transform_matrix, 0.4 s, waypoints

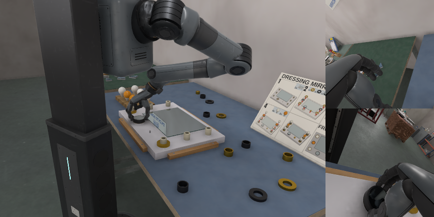R 234 39 52, 0 0 -100, -54 84 0, 49, tips 17 13 124, 26 78 125, 6 78 125, -13 42 57. L 561 419 379, 1 1 -100, -91 -42 -2, 68, tips 17 -4 124, 27 -89 125, 6 -89 125, -13 -40 67. Base. Camera -562 -670 507, 76 54 -36, 59 -81 1
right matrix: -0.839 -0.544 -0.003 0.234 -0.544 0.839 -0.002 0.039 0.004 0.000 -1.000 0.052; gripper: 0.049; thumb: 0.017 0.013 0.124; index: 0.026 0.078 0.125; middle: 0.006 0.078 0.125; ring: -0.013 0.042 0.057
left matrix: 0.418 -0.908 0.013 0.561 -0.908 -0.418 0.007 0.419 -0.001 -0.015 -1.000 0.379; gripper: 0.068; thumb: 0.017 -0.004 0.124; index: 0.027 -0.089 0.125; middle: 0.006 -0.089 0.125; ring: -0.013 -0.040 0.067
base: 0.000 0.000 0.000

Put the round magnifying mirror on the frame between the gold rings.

right matrix: -0.839 -0.544 -0.003 0.235 -0.544 0.839 -0.002 0.039 0.004 0.000 -1.000 0.045; gripper: 0.034; thumb: 0.018 0.027 0.122; index: 0.025 0.071 0.124; middle: 0.006 0.071 0.123; ring: -0.013 0.041 0.057
left matrix: 0.418 -0.908 0.013 0.561 -0.908 -0.418 0.008 0.419 -0.001 -0.015 -1.000 0.379; index: 0.027 -0.088 0.125
